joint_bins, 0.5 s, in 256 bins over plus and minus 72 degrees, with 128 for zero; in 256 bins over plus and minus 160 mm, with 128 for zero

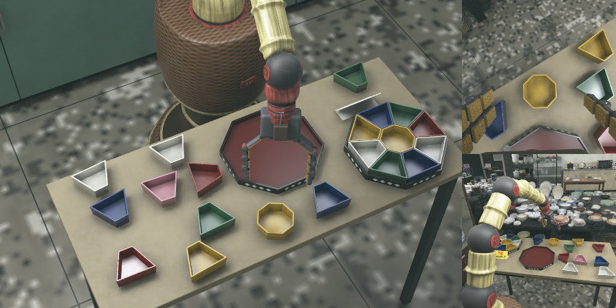R joints 20 24 18 77 -10 40 23, 736 -290 966, 32 -23 -92, -60 -80 0, 132. Torso joints 105. Camera 1572 -971 2439, -51 34 -79, 56 83 -1

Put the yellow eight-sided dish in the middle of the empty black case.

128 128 128 128 128 128 128 255 102
